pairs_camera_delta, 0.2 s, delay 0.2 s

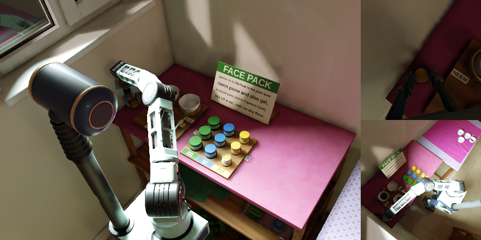R -241 -96 1693, 8 43 90, 97 -24 3, 41. Base. Camera 1146, -13 -68 -72

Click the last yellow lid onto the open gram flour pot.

position x=+26 y=-22 z=-71 grip=-8
